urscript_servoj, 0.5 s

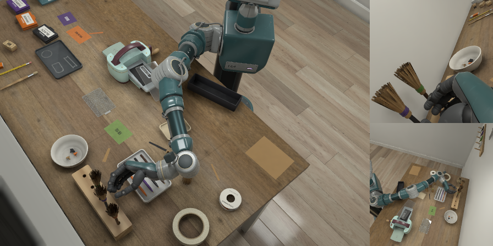R joints 111 18 -130 48 -128 92 1, 769 -366 119, 77 -57 -29, -61 -79 -4, 14, tips 15 34 124, 21 62 125, 4 62 125, -12 62 122, -28 64 109. Torso joints 377. Camera 1154 -187 1086, -56 0 -83, -10 99 6
servoj([1.9362, 0.3174, -2.2629, 0.8291, -2.2377, 1.6090, 0.0172])
rq_move(219)
set_thumb([0.015, 0.034, 0.124])
set_index([0.021, 0.062, 0.125])
set_middle([0.004, 0.062, 0.125])
set_ring([-0.012, 0.062, 0.122])
set_little([-0.028, 0.064, 0.109])
set_torso([0.377])

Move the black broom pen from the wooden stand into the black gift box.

servoj([1.7954, 0.2330, -2.1854, 0.5027, -2.3076, 1.4773, -0.0959])
rq_move(217)
set_thumb([0.015, 0.032, 0.125])
set_index([0.021, 0.062, 0.126])
set_middle([0.004, 0.061, 0.126])
set_torso([0.378])
